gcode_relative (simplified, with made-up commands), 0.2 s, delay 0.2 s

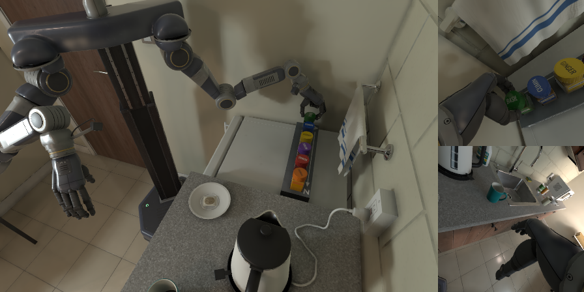R 425 -158 241, 0 0 -100, 100 0 0, 96, tips 15 -12 123, 21 106 124, 4 106 125, -13 107 122, -28 104 102. L 239 734 121, 0 1 -100, -60 -80 0, 43, tips 16 -17 124, 24 -75 125, 6 -75 125, -9 -40 61, -21 -39 56. Base. Camera 910 113 791, -68 18 -71, 32 94 -7

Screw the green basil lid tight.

T2 G91 G1 X-0.3 Y-0.9 Z0.6 A0.0 B0.2 C20.9 S52.3
T2 M100 (thumb) -1.1 -0.4 -0.1
T2 M100 (index) 0.1 -2.0 -0.1
T2 M100 (middle) 0.0 -1.8 -0.1
T2 M100 (ring) 0.0 0.0 2.0
T2 M100 (little) -1.0 0.0 2.7
